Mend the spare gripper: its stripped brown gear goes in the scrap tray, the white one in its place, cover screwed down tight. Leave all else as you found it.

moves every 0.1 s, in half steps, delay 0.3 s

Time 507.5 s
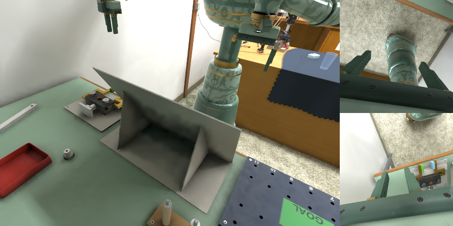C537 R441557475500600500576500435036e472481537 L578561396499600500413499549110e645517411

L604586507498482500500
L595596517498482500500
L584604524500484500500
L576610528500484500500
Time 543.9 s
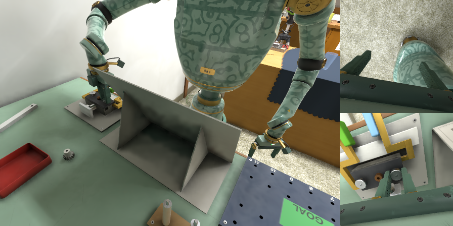C537 R444605403500600500584500445024e433537473 L628676392500600500400500495110e656565427

R500500500500388502500
R500500500500390502500
R500500500500390502500
R500500500500390502500
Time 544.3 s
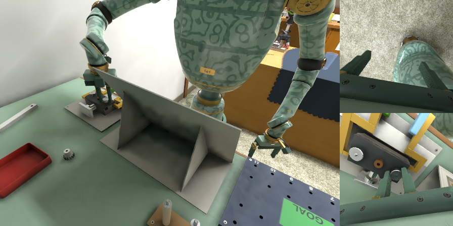C537 R444605403500600500597500525024e433537473 L628676392500600500400500495110e656565427

R500498500500388502500
R500498500500388502500
R500498500498390502500
R500498500498390502500e504506504
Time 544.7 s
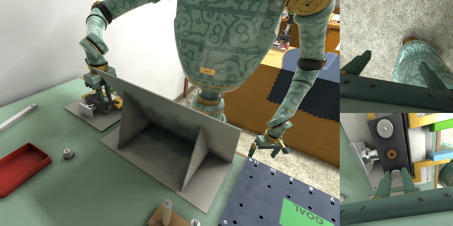C537 R444605403501600500547500588024e433537472 L628676392500600500400500495110e656565427

R500498500498388502500
R500498500498388502500
R500498500500390502500
R500498500500390500500
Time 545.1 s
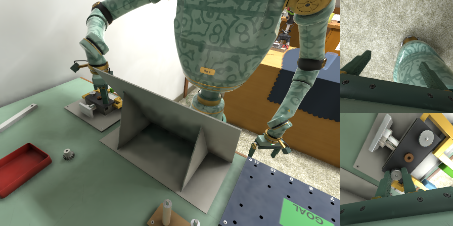C537 R444605403500600500456500590024e433538473 L628676392500600500400500495110e656565427

R500500500500390500500
R500500502500390500500
R500498502500390500500
R500498500500396500500
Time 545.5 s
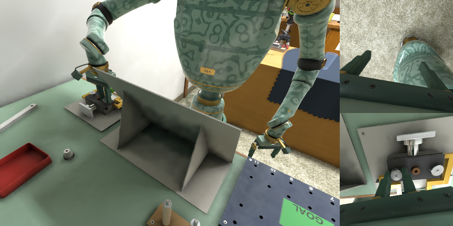C537 R444605402500600500407500538024e433538473 L628676392500600500400500495110e656565427

R500496500500434500500
R500492500
hold
hold
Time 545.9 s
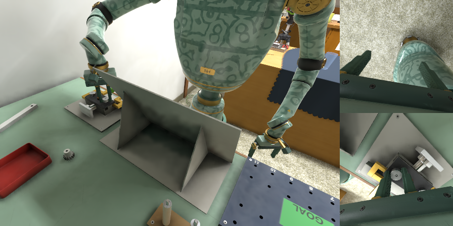C537 R444605403500600500407500463024e433537473 L628676392500600500400500495110e656565427

hold
R500484500500514500500
R500472500500528500500
R494472500500536500500
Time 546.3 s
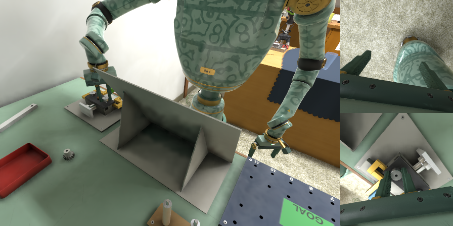C537 R444604403500600500409500459024e433537473 L628676392500600500400500495110e656565427

R486482501500540500500
R470492500500556500500
R456496499500572500500
R444498498500586500500
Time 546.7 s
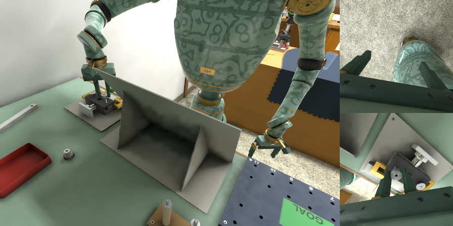C537 R443600403500600500402500480024e432535473 L628676392500600500400500495110e656565427

R438498500500598500500
R434498499500604500500
R434498499498604502500
R436500499500602502500
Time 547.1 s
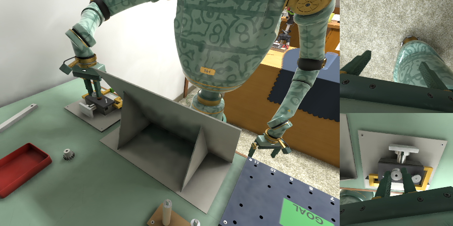C537 R433599402500600500407500536024e431533473 L628676392500600500400500495110e656565427

R440500500500596500500
R454502499500580500500
R466508500500566500500
R480518499500558502500
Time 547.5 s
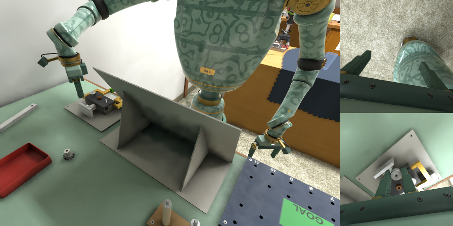C537 R419599402500600500459500591024e430531473 L628676392500600500400500495110e656565427

R490528499500558502500
R496542500500566500500
R498552500500574500500
R500550500500560500500
